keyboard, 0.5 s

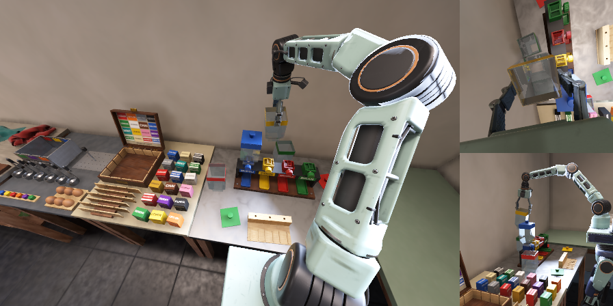R 217 409 618, 14 98 15, -8 16 -98, 93. Base. Camera 831, 0 74 68, 100 0 0

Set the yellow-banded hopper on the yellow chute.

> a5 f54 s73 k7 e3 j8 x6
